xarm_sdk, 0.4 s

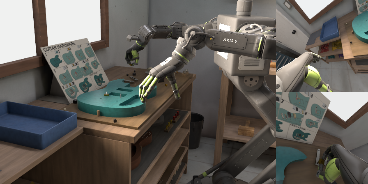R 509 -326 128, 0 0 -100, 61 -79 0, 7, tips 18 31 106, 18 62 108, 7 45 64, -10 42 57, -22 41 52. L 419 420 184, -1 1 -100, -99 -12 0, 96, tips 15 12 123, 21 -106 124, 4 -106 125, -13 -107 122, -28 -104 102. Base. Camera 520 1389 496, -3 -96 -29, -100 2 1
right.set_servo_cartesian([508.7, -325.6, 128.2, 179.9, -0.3, 37.5])
right.set_gripper_position(65)
right.move_thumb(18.0, 30.9, 106.5)
right.move_index(17.9, 61.8, 108.4)
right.move_middle(6.7, 44.5, 64.3)
right.move_ring(-10.5, 41.8, 57.3)
right.move_little(-21.8, 41.3, 51.7)
left.set_servo_cartesian([419.1, 420.0, 184.4, 179.8, 0.4, -83.4])
left.set_gripper_position(850)
left.move_thumb(15.0, 12.0, 123.1)
left.move_index(21.1, -105.7, 124.2)
left.move_middle(4.0, -106.2, 125.3)
left.move_ring(-12.5, -106.9, 121.5)
left.move_little(-28.1, -104.4, 102.2)
base.move(0.0, 0.0, 0.0)

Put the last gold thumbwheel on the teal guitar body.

right.set_servo_cartesian([526.4, -198.5, 127.9, 180.3, -0.3, 47.4])
right.set_gripper_position(0)
right.move_thumb(17.3, 33.6, 104.6)
right.move_index(18.1, 56.5, 105.6)
right.move_middle(6.7, 44.6, 64.4)
right.move_ring(-10.7, 42.0, 57.1)
right.move_little(-21.1, 40.5, 52.3)
left.set_servo_cartesian([418.9, 420.6, 184.1, 179.8, 0.4, -83.4])
base.move(0.1, 0.0, 0.0)
